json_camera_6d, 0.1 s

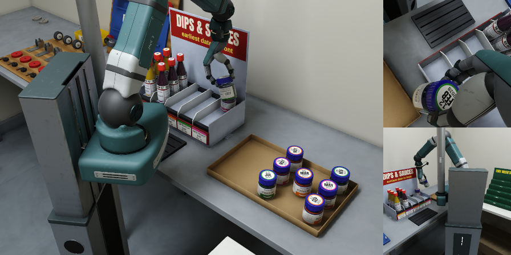R 113 -167 1438, 51 84 18, -74 31 60, 47, tips 15 16 124, 23 77 125, 6 78 126. Base. Camera 963, -3 -81 -58
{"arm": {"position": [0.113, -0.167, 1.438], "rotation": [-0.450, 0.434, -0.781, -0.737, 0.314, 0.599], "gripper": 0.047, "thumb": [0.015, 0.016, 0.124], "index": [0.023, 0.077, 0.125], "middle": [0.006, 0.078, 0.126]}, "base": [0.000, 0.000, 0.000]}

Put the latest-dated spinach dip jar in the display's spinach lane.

{"arm": {"position": [0.098, -0.183, 1.469], "rotation": [-0.072, 0.496, -0.866, -0.815, 0.471, 0.338], "gripper": 0.032, "thumb": [0.016, 0.032, 0.122], "index": [0.023, 0.069, 0.124], "middle": [0.006, 0.067, 0.123]}, "base": [0.000, 0.000, 0.000]}
